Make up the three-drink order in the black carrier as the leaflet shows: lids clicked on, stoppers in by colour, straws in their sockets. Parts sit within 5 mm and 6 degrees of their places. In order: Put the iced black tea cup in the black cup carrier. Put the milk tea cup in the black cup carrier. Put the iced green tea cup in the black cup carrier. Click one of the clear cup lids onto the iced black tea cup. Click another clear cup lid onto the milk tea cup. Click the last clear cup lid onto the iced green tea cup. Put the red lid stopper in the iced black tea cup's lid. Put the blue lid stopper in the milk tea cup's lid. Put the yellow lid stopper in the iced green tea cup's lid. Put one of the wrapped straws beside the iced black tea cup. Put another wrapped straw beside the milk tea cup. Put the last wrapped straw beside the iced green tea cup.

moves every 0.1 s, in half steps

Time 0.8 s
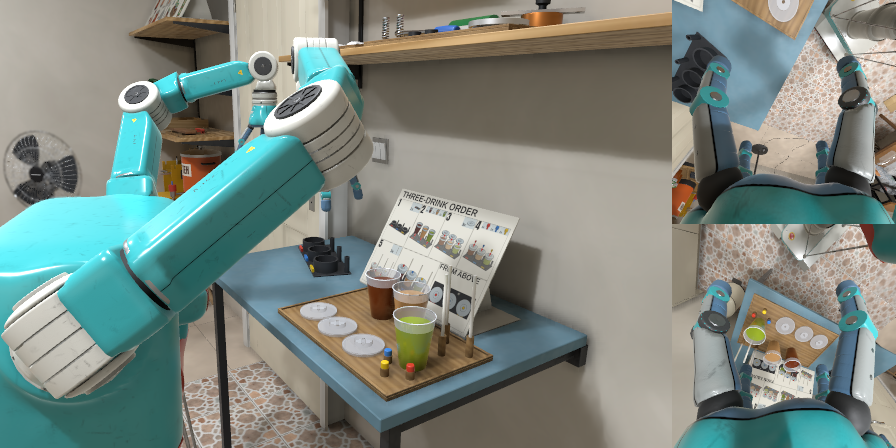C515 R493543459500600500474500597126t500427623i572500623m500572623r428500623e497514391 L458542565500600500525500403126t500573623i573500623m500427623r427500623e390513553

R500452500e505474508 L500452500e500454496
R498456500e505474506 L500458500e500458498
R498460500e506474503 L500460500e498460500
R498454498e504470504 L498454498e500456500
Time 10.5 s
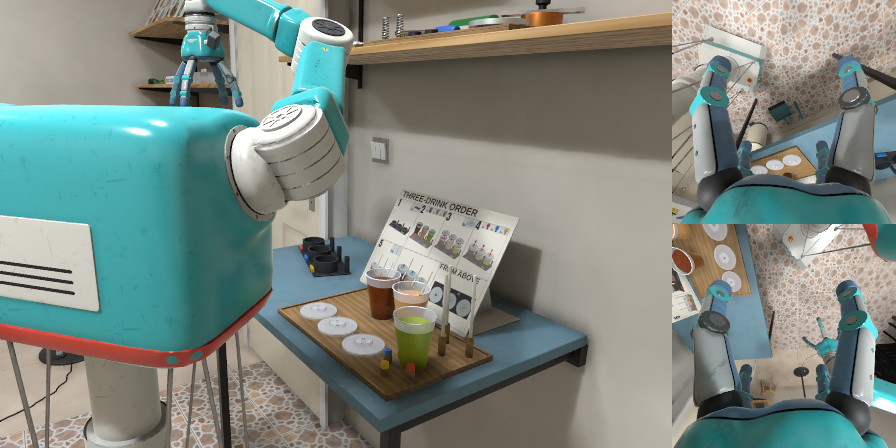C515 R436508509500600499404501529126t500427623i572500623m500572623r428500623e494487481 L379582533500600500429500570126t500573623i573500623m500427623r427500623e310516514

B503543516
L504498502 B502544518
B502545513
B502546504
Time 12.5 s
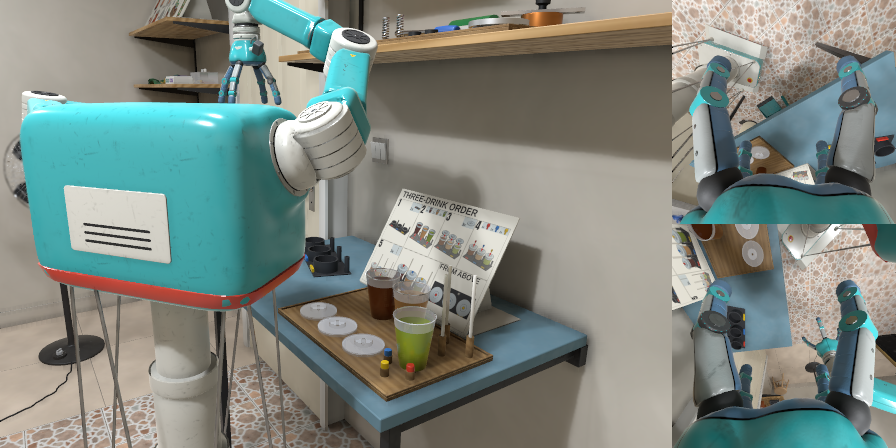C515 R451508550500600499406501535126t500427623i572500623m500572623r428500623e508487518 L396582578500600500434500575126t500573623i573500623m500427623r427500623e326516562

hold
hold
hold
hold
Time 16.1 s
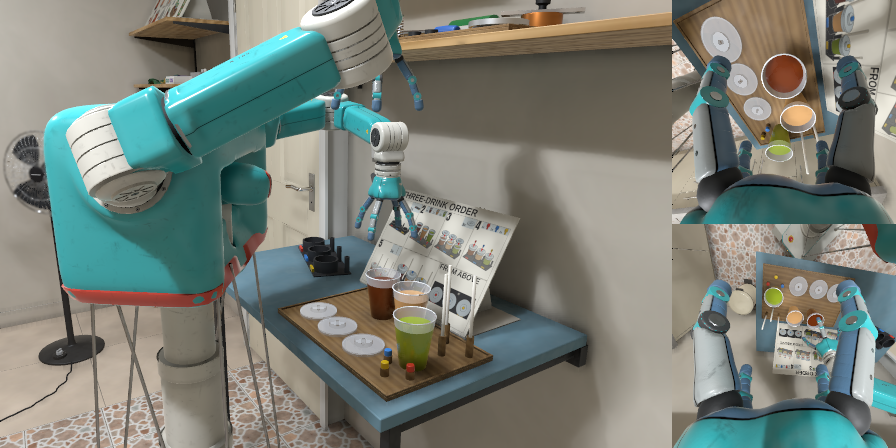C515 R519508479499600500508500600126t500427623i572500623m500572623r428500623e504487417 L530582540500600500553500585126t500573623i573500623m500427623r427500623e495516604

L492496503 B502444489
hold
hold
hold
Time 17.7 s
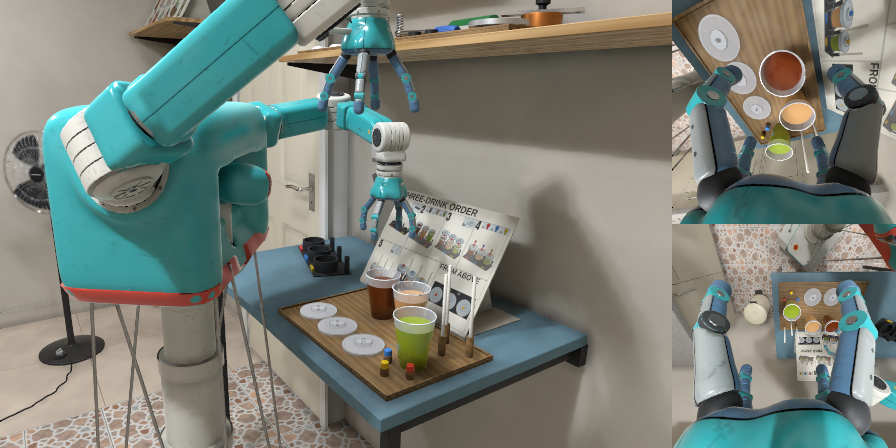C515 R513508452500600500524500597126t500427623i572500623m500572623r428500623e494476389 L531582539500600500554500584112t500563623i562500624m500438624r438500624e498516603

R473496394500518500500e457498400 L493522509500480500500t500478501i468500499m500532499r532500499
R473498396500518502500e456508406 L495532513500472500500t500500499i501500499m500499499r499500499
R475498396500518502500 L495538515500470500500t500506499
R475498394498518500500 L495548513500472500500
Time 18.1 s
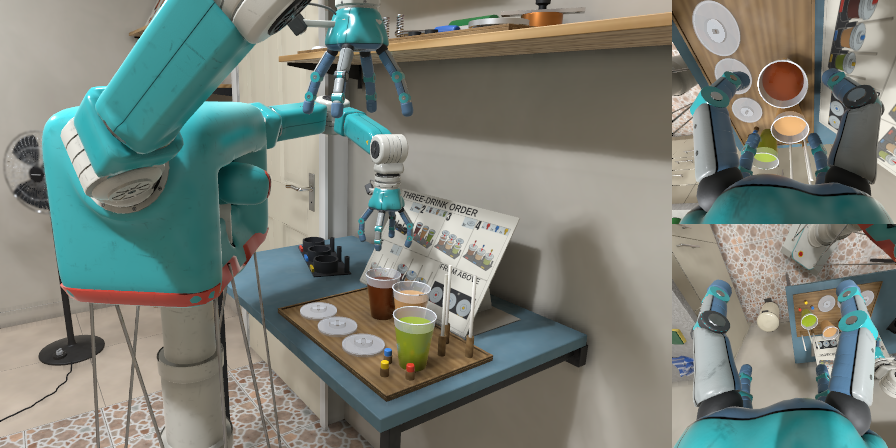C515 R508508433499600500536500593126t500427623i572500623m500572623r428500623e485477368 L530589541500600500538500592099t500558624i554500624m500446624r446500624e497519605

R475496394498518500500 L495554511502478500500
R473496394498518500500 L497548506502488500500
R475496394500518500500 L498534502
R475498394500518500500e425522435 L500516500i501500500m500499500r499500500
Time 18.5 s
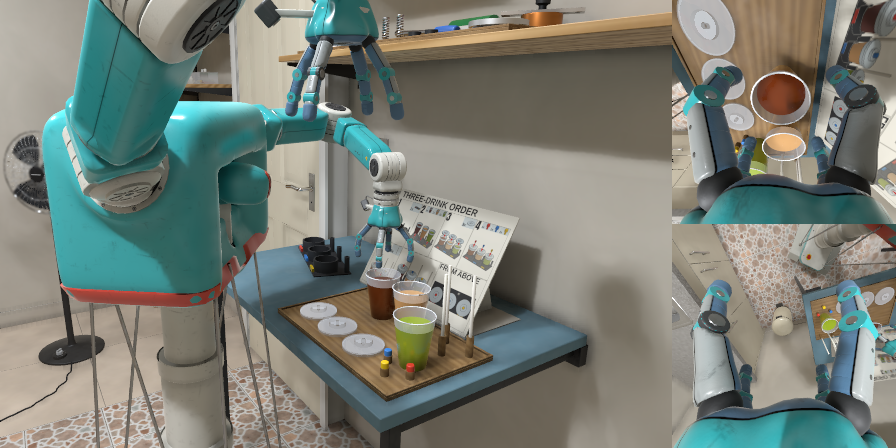C515 R503508409500600500548500588126t500427623i572500623m500572623r428500623e471482351 L530599543500600500528500596110t500562623i561500623m500439623r439500623e497524605

R475498396498518500500e422520444 L498504500
R476496404498516500500
R479496414500514500500
R485498433500512500500
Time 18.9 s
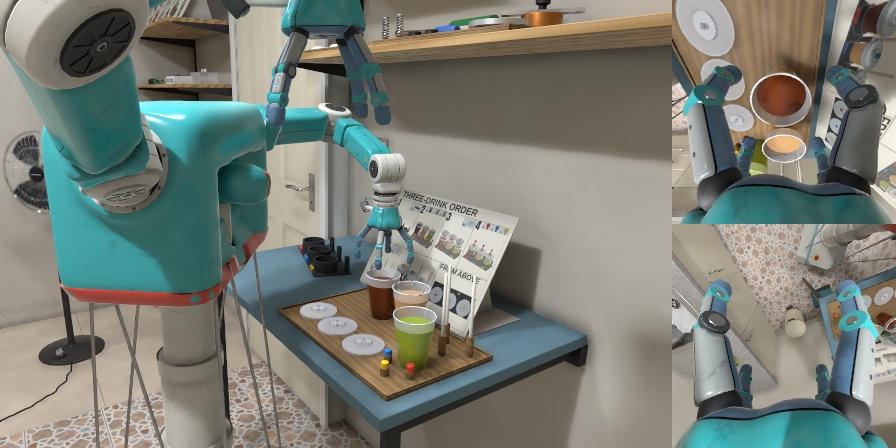C515 R497508386500600500559500581126t500427623i572500623m500572623r428500623e455487340 L530600543500600500528500596111t500562623i562500623m500438623r438500623e497525605

R489498455498508500500
R494496479498504500500
hold
hold
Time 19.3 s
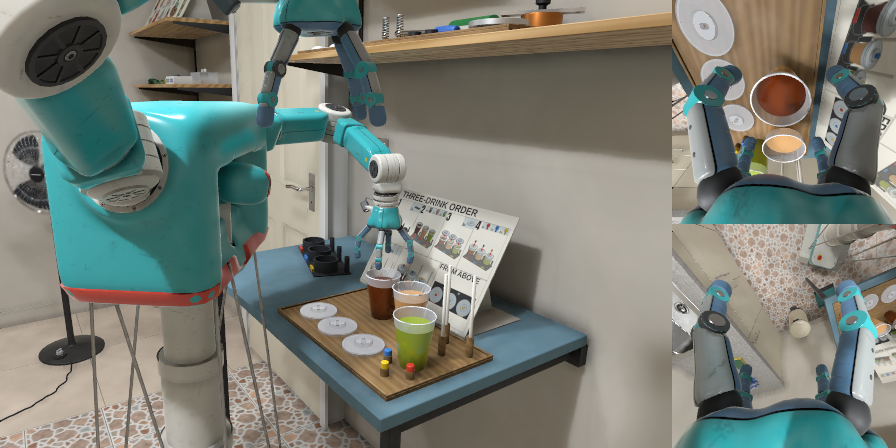C515 R497508382500600500561501579126t500427623i572500623m500572623r428500623e451489338 L530600543500600500529500596111t500562623i562500623m500438623r438500623e497525605

hold
hold
hold
R498496502
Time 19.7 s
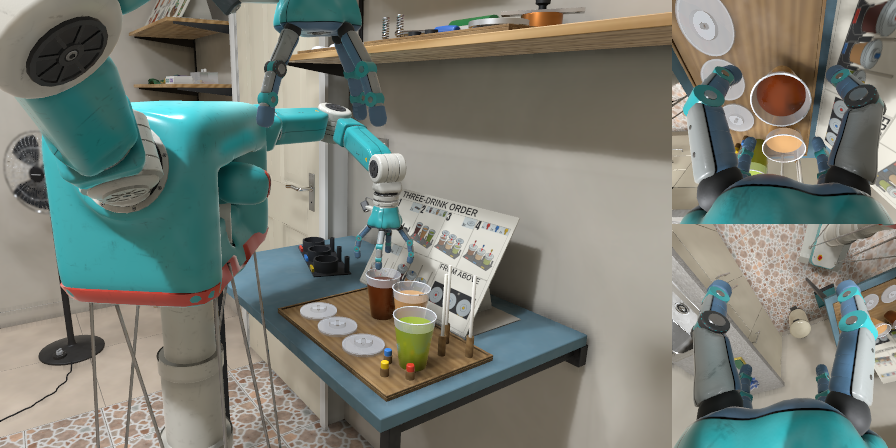C515 R497508382500600500561501579126t500427623i572500623m500572623r428500623e451488338 L530600543500600500529500596111t500562623i562500623m500438623r438500623e497525605

hold
hold
hold
L497512492t500491500i491500500m500509500r509500500
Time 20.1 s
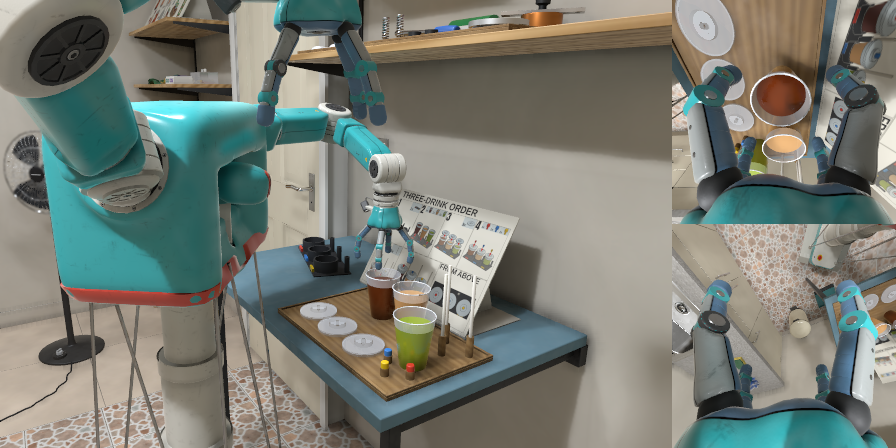C515 R497508382500600500561501579126t500427623i572500623m500572623r428500623e451488339 L530600542500600500528500596111t500562623i562500623m500438623r438500623e497525605

L497528486t500487500i487500500m500513500r513500500
L497546486i488500500m500512500r512500500
L497556492t500494500i488500500m500512500r512500500
L500552496t500497500i494500500m500506500r506500500
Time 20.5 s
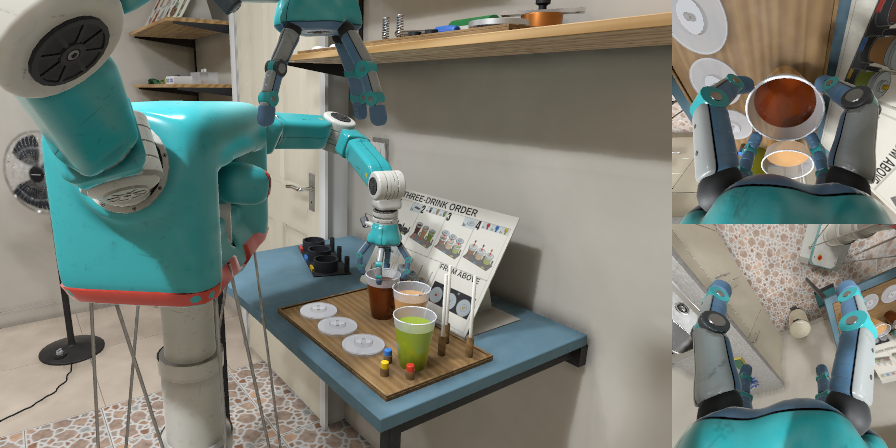C515 R497508382500600500561501579126t500427623i572500623m500572623r428500623e451488339 L529611540500600500529500596084t500550623i547500623m500453623r453500623e499531602

L498540500t500504500i495500500m500505500r505500500
L498520500t500509500i499500500m500505500r505500500
Lt500498499i490500499m500509499r509500499
Lt500488499i483500497m500517497r517500497
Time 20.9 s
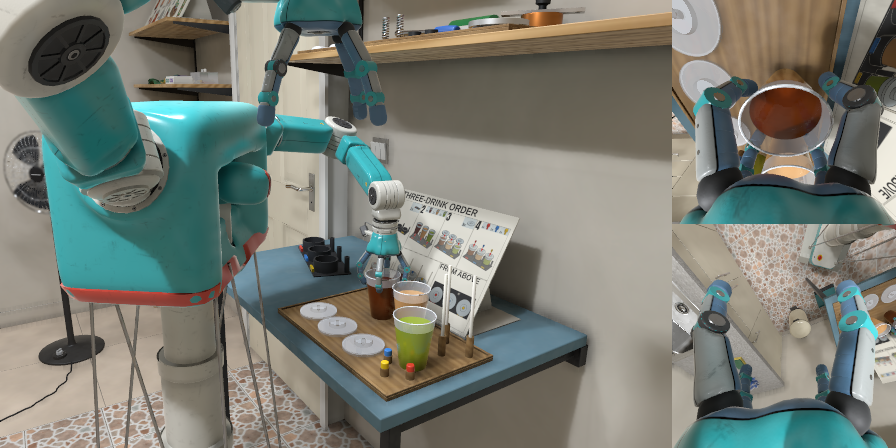C515 R497508382500600500561501579126t500427623i572500623m500572623r428500623e451488339 L529615540500600500529500596079t500552623i544500623m500459623r457500623e500534601

Lt500482498i477500495m500521495r522500495
Lt500487499m500519496
L500496500t500490500r522500496
L500494500
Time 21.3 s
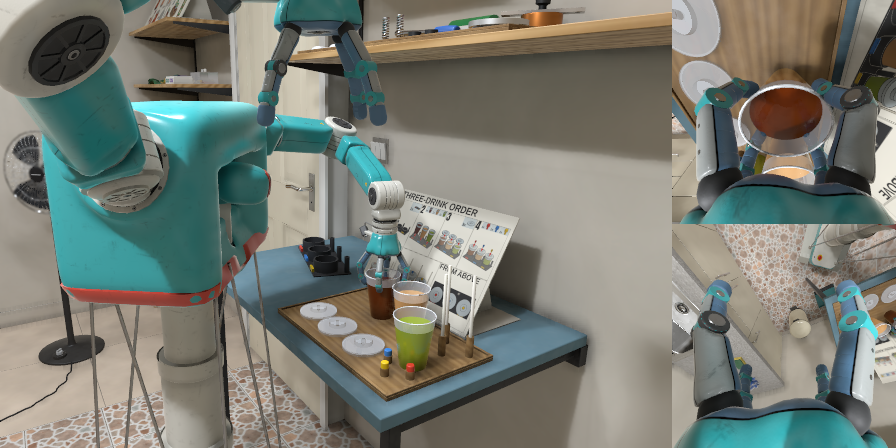C515 R497508382500600500561501579126t500427623i572500623m500572623r428500623e451488339 L529615540500600500529500596072t500546623i542500623m500461622r458500623e500534601

L498480502
L497460506
L490442523
L481430546500502500500e460444538
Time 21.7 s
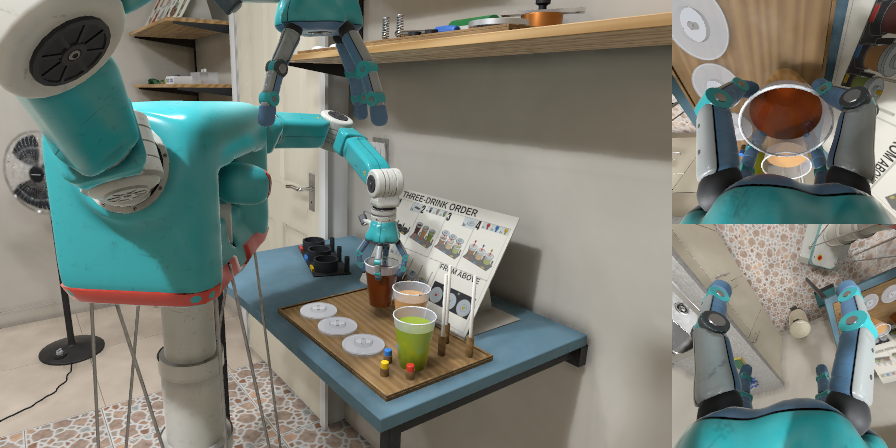C515 R497508382499600500561501579126t500427623i572500623m500572623r428500623e451488339 L529609542500600500529500596072t500546623i542500623m500461623r458500623e497530604

L471434571500504500500e437436549
L465446586500506500500e419440553
L462460594498506500500e408444548
L460468599498504500500
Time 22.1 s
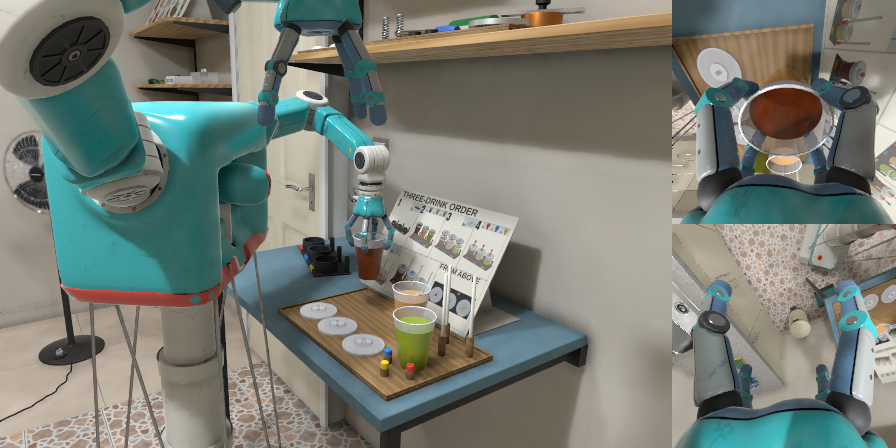C515 R497508383499600500561501579126t500427623i572500623m500572623r428500623e451488339 L521597563500600499533501595072t500546623i542500623m500461623r458500623e481517615

L460476603500504500500
L460480603502506500500
L460484603502506500500i479499496r521499495
R498498498 L460486603500506500500i479499496r521499495
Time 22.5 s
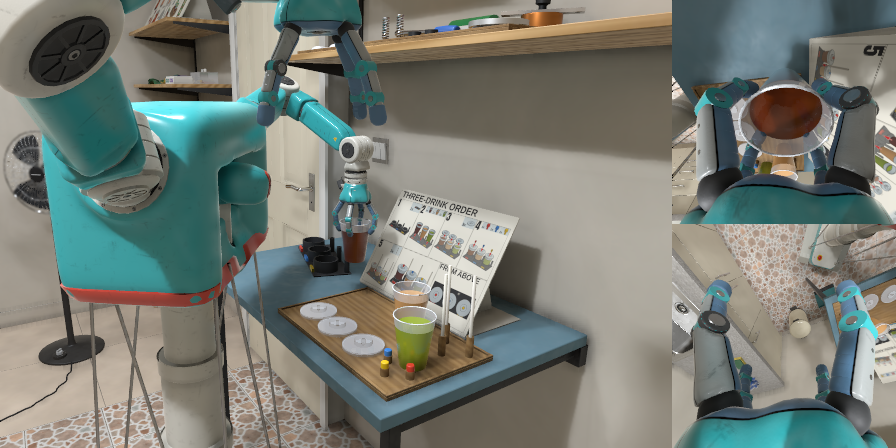C515 R497508383500600500561501579126t500427623i572500623m500572623r428500623e451488339 L513594585500600500536500593072t500546623i542500623m500461623r458500623e460506620

L460486603500506500500i479499496r521499495
L460488603500506500500i479499496r522499495
L462488600500506500500i479498496r522498495
L462488602502506500500i479498496r521498495
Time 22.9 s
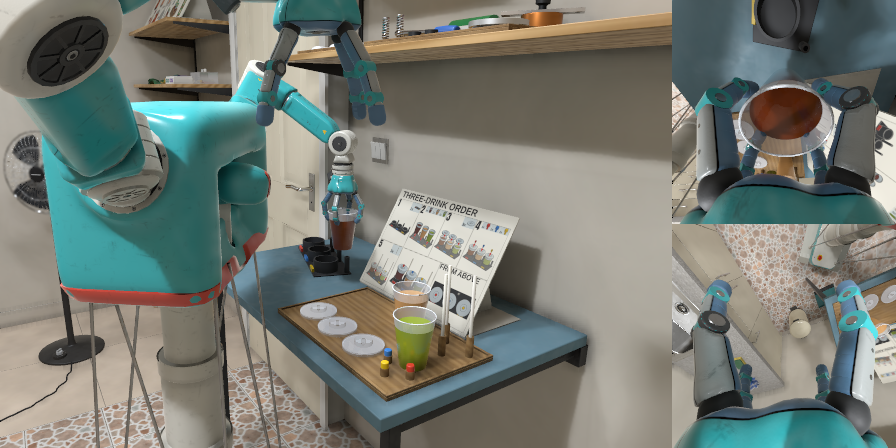C515 R496508382500600500561501579126t500427623i572500623m500572623r428500623e451488338 L506592605500600499540501592072t500546623i542500623m500461623r458500623e446498618

L460488603502506500500i479498496r521498495
L460488603500506500500i479498496r521498495e465488494
L462488602500506498500i479498496r521498495
L462488602502506498500i479498496r521498495
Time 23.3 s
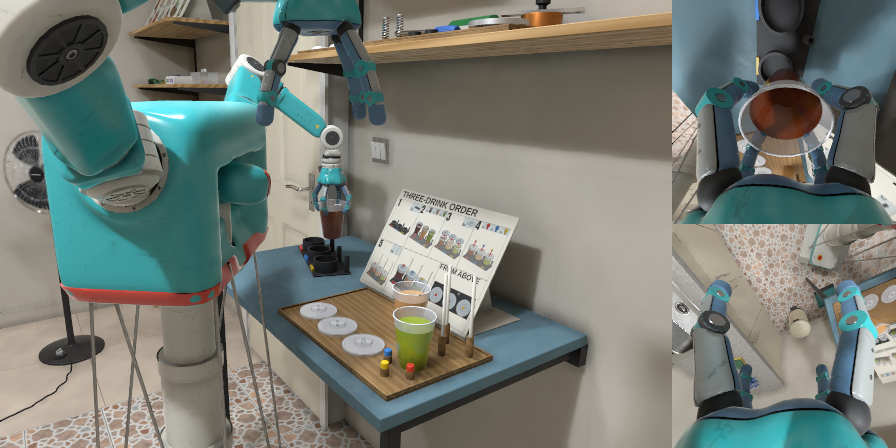C515 R496508382500600500561501579126t500427623i572500623m500572623r428500623e451488338 L496591630500600500544500590072t500546623i542500623m500461623r458500623e438494617

L461490605502506500500i479498496r522498495
L460492603500506500500i479498496r522498495
L460496603500506500500i479498496r521498495
L460500603502506500500i479498495r521498495
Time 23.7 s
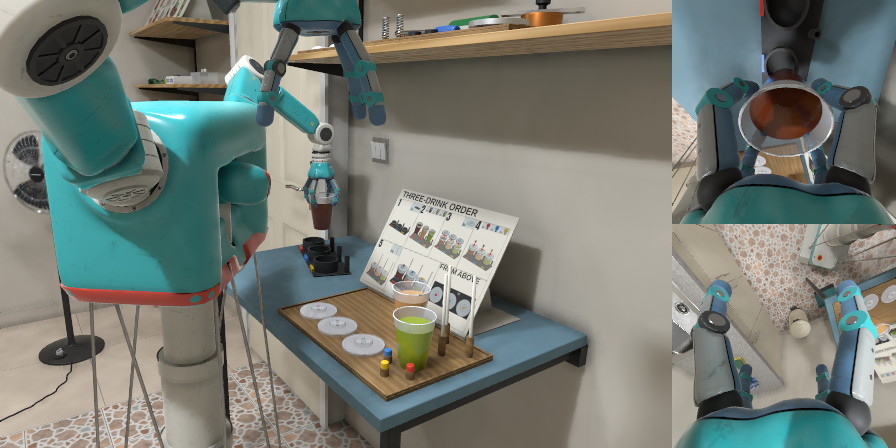C515 R496508382500600500561501579126t500427623i572500623m500572623r428500623e451488338 L488590653500600499548501588072t500546623i542500623m500461623r458500623e438495617

L462506602502506500500i479498495r521498495
L464514598502506500500i479497495r522497495
L468528584502506500500i479497496r522497495
L475538565502504500500i479497496r522497495
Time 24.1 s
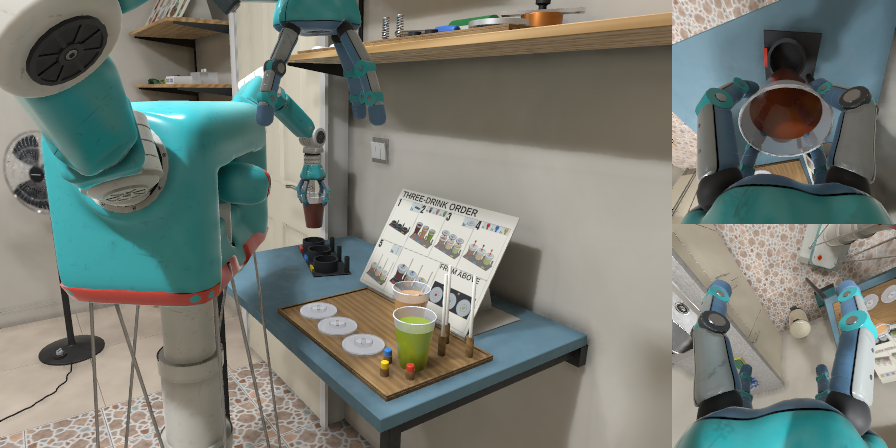C515 R496508382500600500561501579126t500427623i572500623m500572623r428500623e451488338 L481596672500600500551500586072t500546623i542500623m500461623r458500623e446502620

L488540537i479497496r521497495
L495534515502502500500i479497495r521497495
L498518502i479497495r521497495
Li479497495r522497495
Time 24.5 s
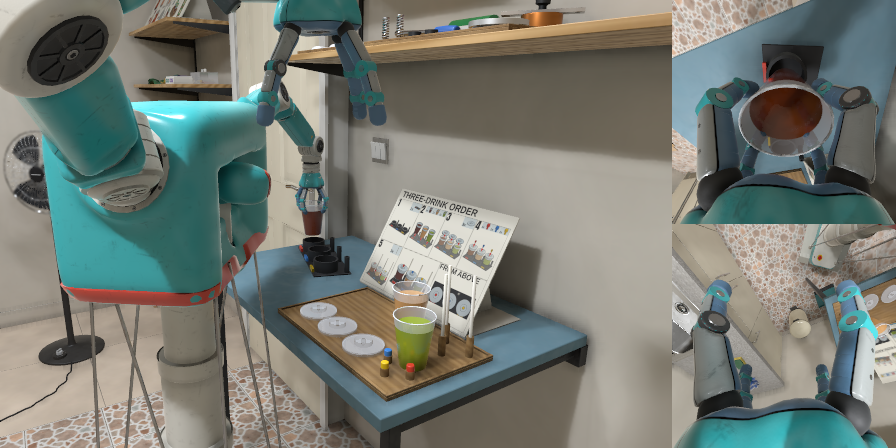C515 R496508382500600500561501579126t500427623i572500623m500572623r428500623e451488338 L480603676500600500552500585072t500546623i542500623m500461623r458500623e453508621

Li479497496r522497495
Li479497496r521497495
Li479497496r521497495
Li479497495r521497495
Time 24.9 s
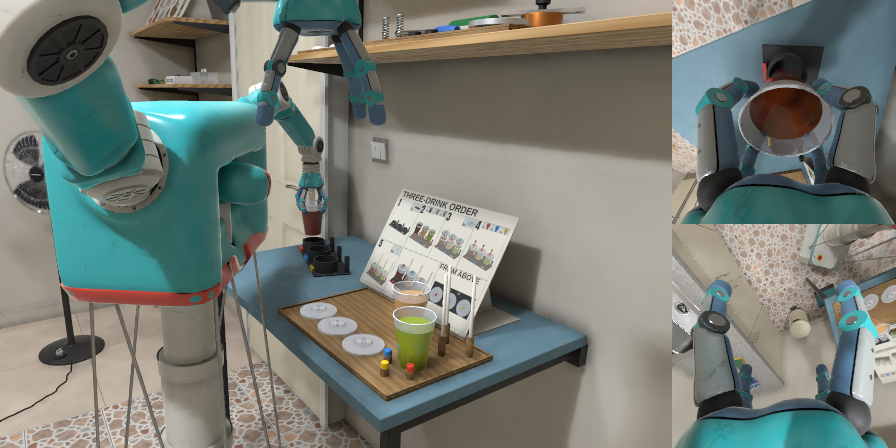C515 R496508382500600499561501579126t500427623i572500623m500572623r428500623e451488338 L480603676500600500552500585072t500546623i542500623m500461623r458500623e453508621

Li479497495r522497495
Li479496495r522496495
Li479496496r521496495
Li479496496r521496495
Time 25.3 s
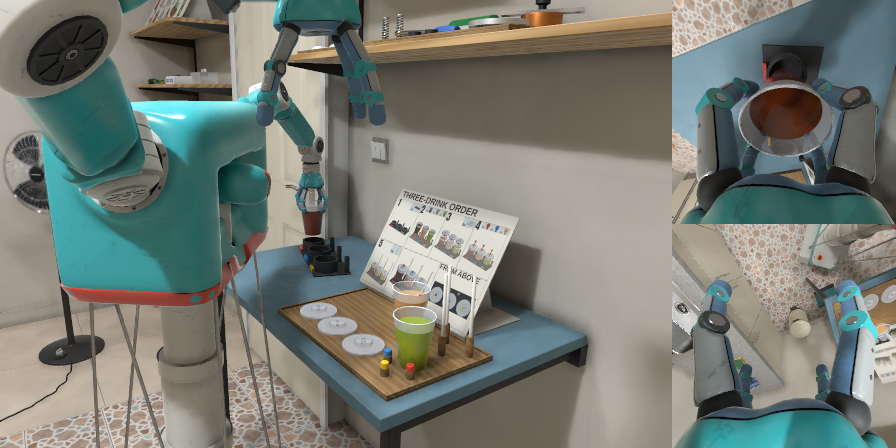C515 R496508382500600499561501579126t500427623i572500623m500572623r428500623e451488338 L480603676500600500552500585072t500546623i542500623m500461623r458500623e453508621

Li479496495r521496495
Lt500491499i479496495r521496495
Li479496495r521496495
Li479496495r521496495
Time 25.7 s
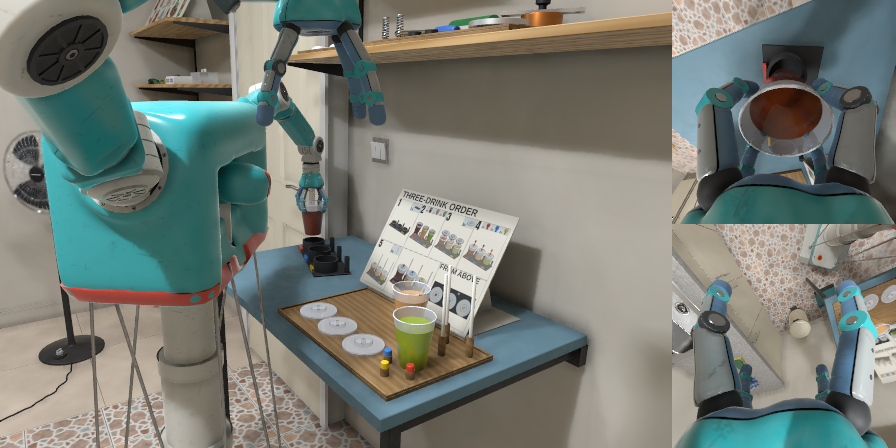C515 R496508382500600499561501579126t500427623i572500623m500572623r428500623e451488338 L480603676500600500552500585072t500546623i542500623m500461623r458500623e453508621

Li479496495m500519495r521496495
Li479496495r521496495
L502504500i479496495r521496495
L502518504i479496495r521496495
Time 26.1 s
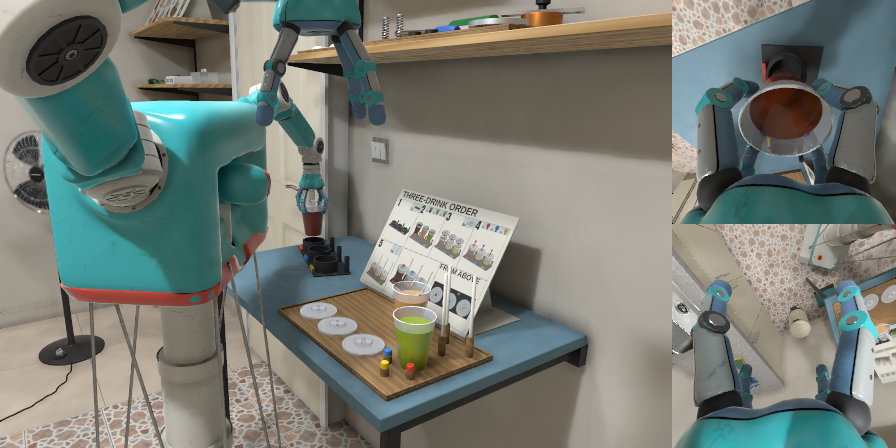C515 R496508382500600500561501579126t500427623i572500623m500572623r428500623e451488338 L480604676500600500552500585072t500546623i542500623m500461623r458500623e453508621

L503534506i479496495r521496495
L500546504i479496495r521496495
L500546502i479496495r521496495
L498538502i479496495r521496495
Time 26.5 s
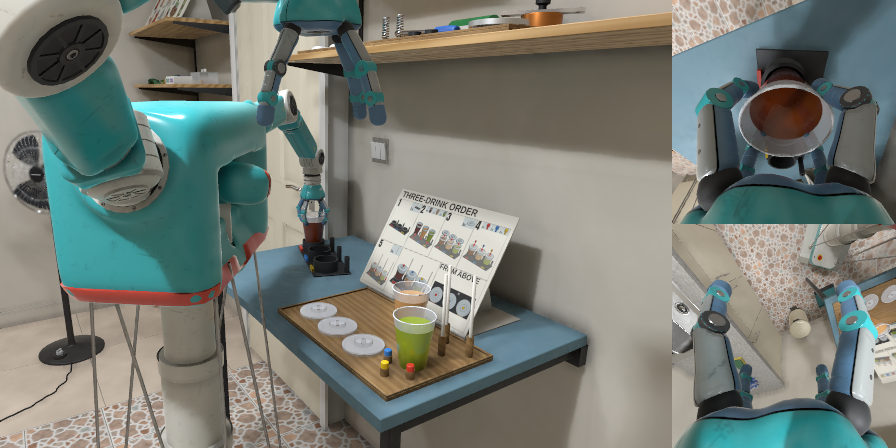C515 R496508382500600500561501579126t500427623i572500623m500572623r428500623e451488338 L480614676500600500552500585072t500546623i542500623m500461623r458500623e459515622

L498526500i479496495r521496495
L500516500i479496495r521496495
L500508500i479496495m500520495r521496495
Li479496495r521496495
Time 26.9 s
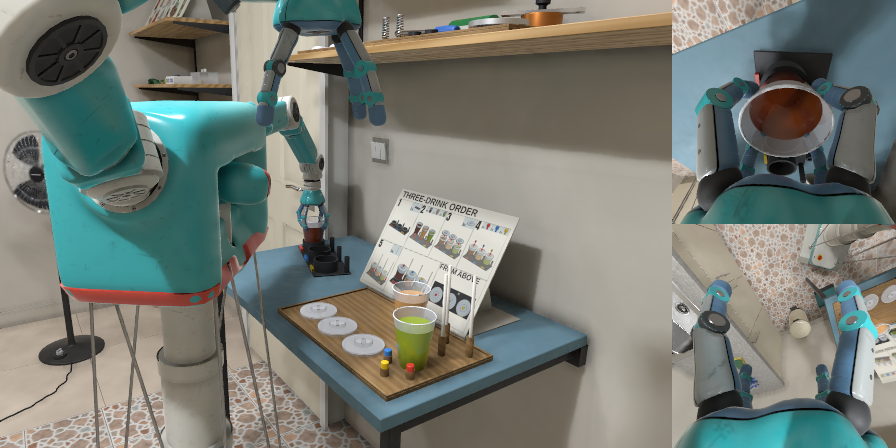C515 R496508382500600500561501579126t500427623i572500623m500572623r428500623e451488338 L480618676500600500552500585072t500546623i542500623m500461622r458500623e460519622

Li479496495r521496495
Li479496495r521496495
Li479496495r522496495
Lt500496500i489498499m500510499r511498499
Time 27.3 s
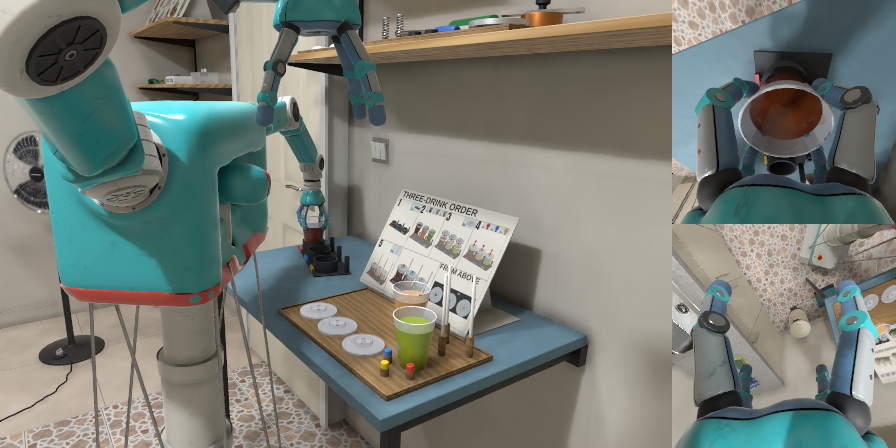C515 R496508382500600500561501579126t500427623i572500623m500572623r428500623e451488338 L480618676500600500552500585072t500546623i542500623m500461622r458500623e460519622

Lt500499500i499500500m500501500r500500501
L500498500t500501500i501500500m500499500r499500500
Lt500503500i502500500m500498500r498500500
L498496500t500504500i503500500m500497500r497500500
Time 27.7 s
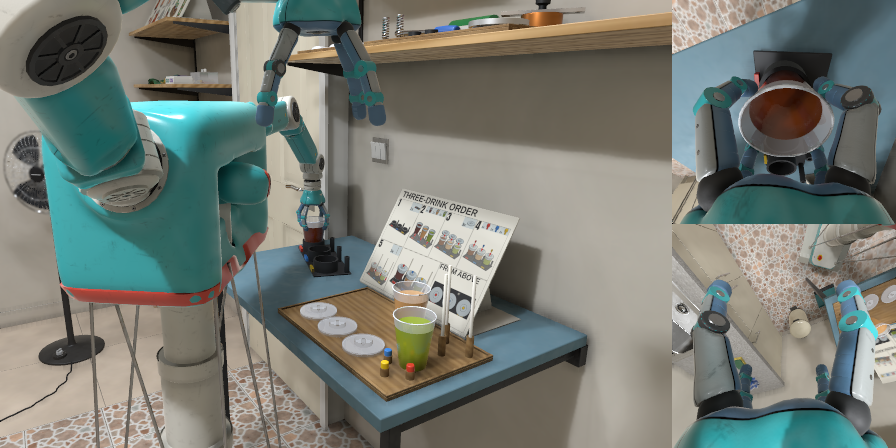C515 R496508382500600500561501579126t500427623i572500623m500572623r428500623e451488338 L480618676500600500552500585077t500549623i545500623m500458623r455500623e460519622

L498494498t500508500i509500500m500488500r491500500
L500492500t500510500i513500500m500484500r488500500
L500490500t500505500i510500500m500487500
L498482500t500502500
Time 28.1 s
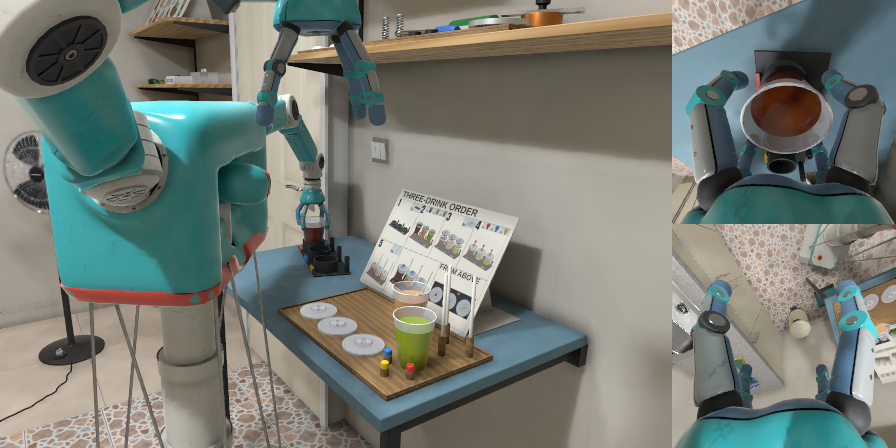C515 R496508382500600500561501579126t500427623i572500623m500572623r428500623e451488338 L480616676500600500552500585100t500557623i556500623m500444623r444500624e460518622

L498470498m500498500
L498462498
L500458498
L500468498
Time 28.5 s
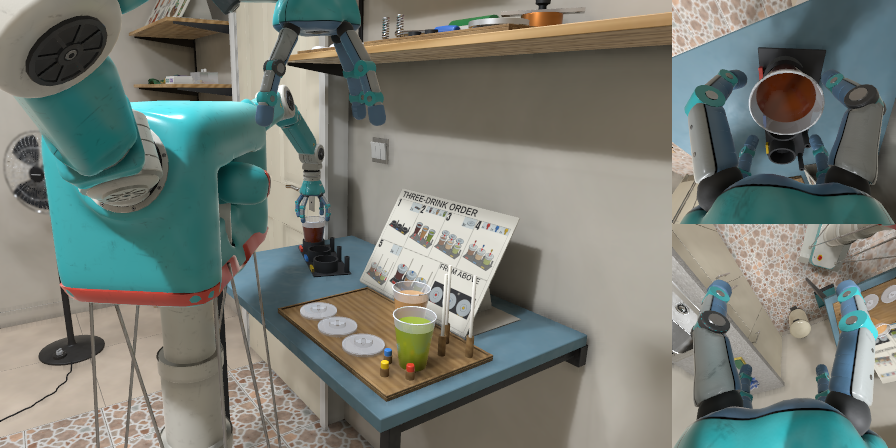C515 R496508382500600500561501579126t500427623i572500623m500572623r428500623e451488338 L480609676500600500552500585101t500557623i557500623m500443623r443500623e457513622

L498484500
hold
hold
hold
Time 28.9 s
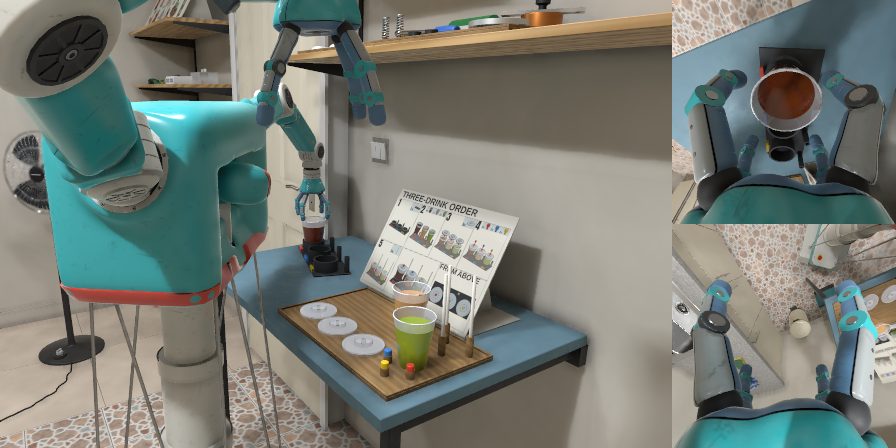C515 R496508382500600500561501579126t500427623i572500623m500572623r428500623e451488338 L480607676500600500552500585101t500557623i557500623m500443623r443500623e456512622

L500496500
hold
L502496502
Le490506503
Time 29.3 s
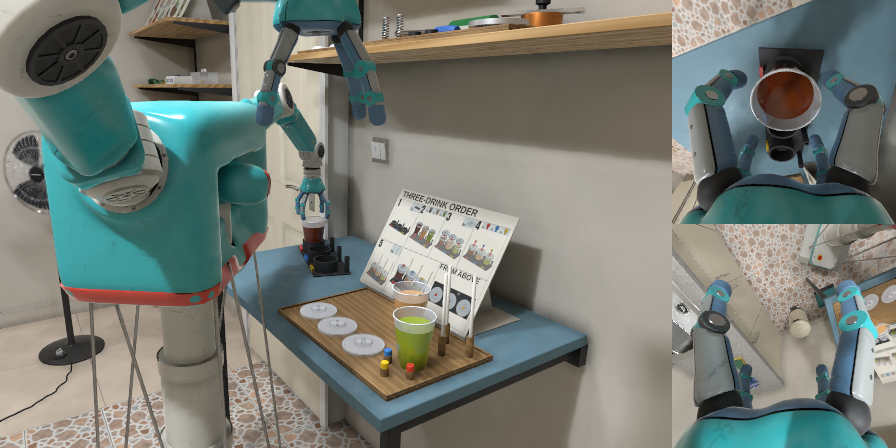C515 R496508382500600500561501579126t500427623i572500623m500572623r428500623e451488338 L481607677500600500552500585101t500557623i557500623m500443623r443500623e456512622

hold
L498496500
Le492502501
L502496500500502500500
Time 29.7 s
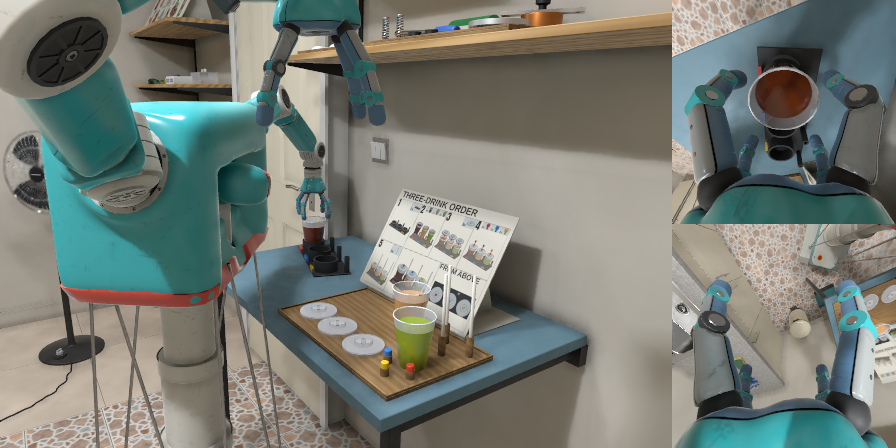C515 R496508382500600500561501579126t500427623i572500623m500572623r428500623e451489338 L480607676500600500552500585101t500557623i557500623m500443623r443500623e454512622

hold
L504496500e492504503
Le488506503
L498500498
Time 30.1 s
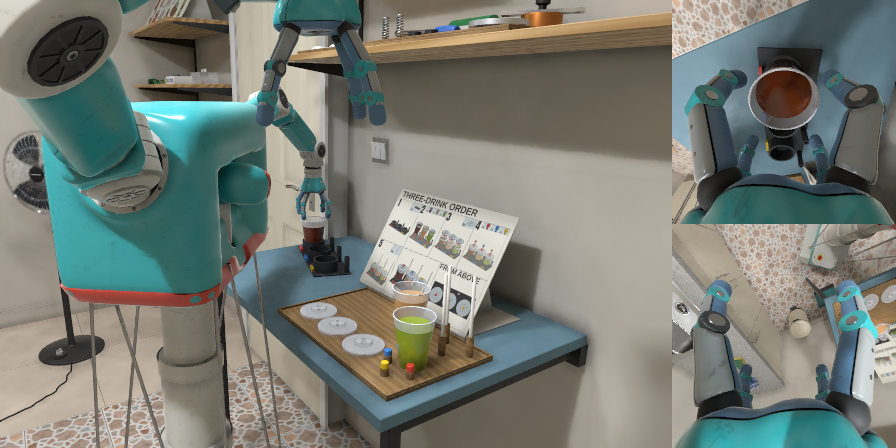C515 R496508382500600500561501579126t500427623i572500623m500572623r428500623e451488338 L480607677500600500552500585101t500557623i557500623m500443623r443500623e452513622

L502498498
L504496500e492506503
L502498500e488508503
L498500498e486508503
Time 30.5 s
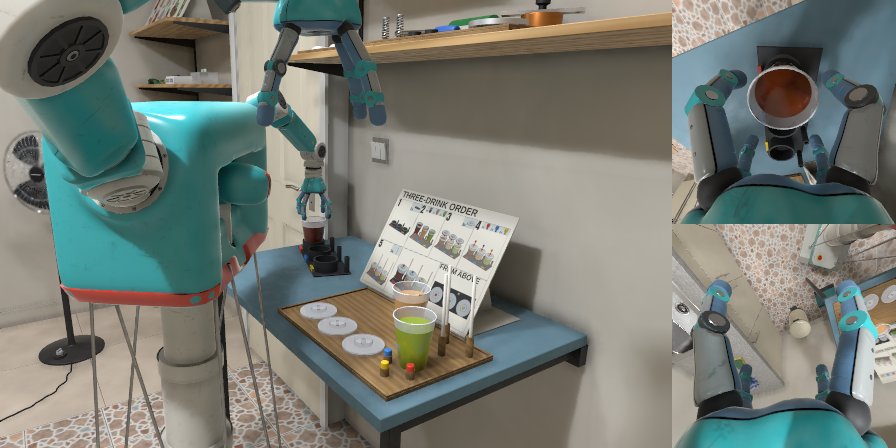C515 R496508382500600500561501579126t500427623i572500623m500572623r428500623e451488338 L480607676500600500552500586101t500557623i557500623m500443623r443500623e451514623

L502498500500502500500e490506501
Le494508503
L504498498e490508503
Le484510504
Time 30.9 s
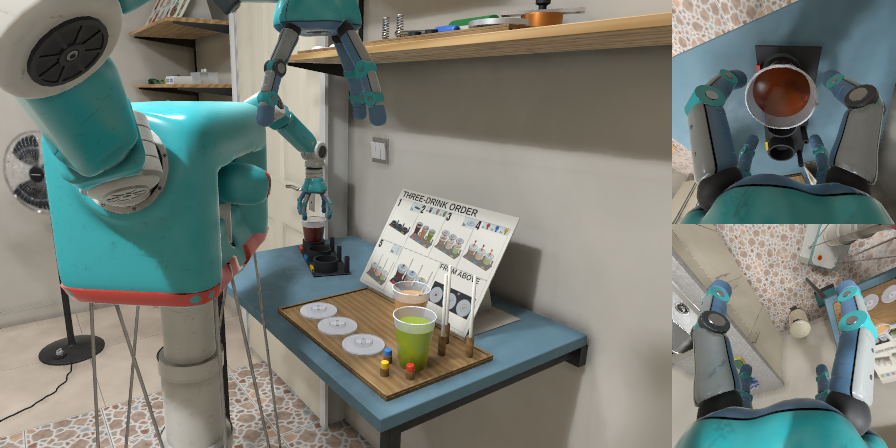C515 R497508382500600500561501579126t500427623i572500623m500572623r428500623e451488338 L480607676500600500552500585101t500557623i557500623m500443623r443500623e449515623

L500498500
L500500500e486514503
L502500498e478516502
Le476520504
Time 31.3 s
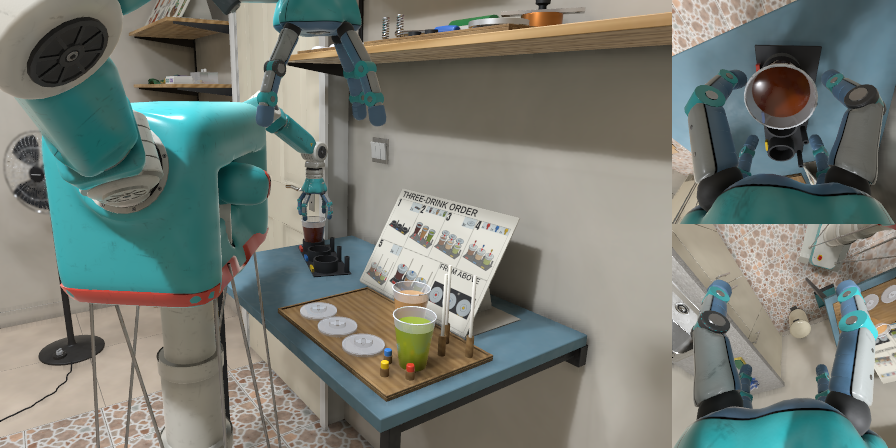C515 R496508382500600500561501579126t500427623i572500623m500572623r428500623e451489338 L480607676500600500552500585101t500557623i557500623m500443623r443500623e445518624

hold
hold
hold
hold
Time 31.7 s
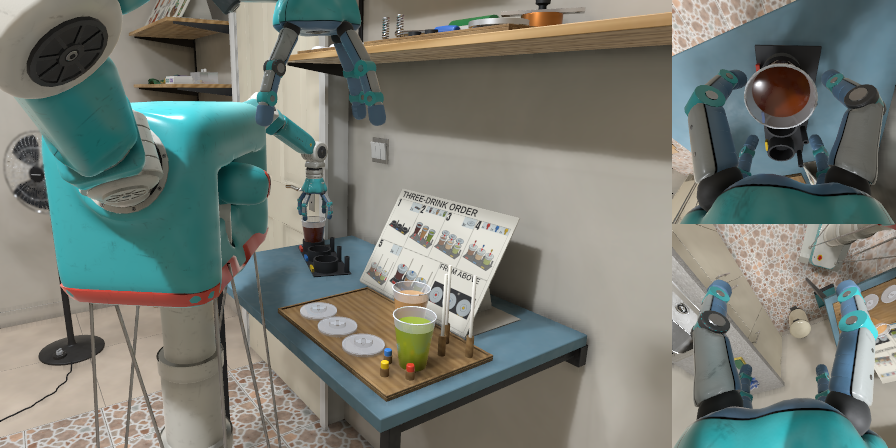C515 R496508382500600500561501579126t500427623i572500623m500572623r428500623e451489338 L480607676500600500552500585101t500557623i557500623m500443623r443500623e444519624

Le490512503
Le478522502
Le476526502
L498498498e478530504
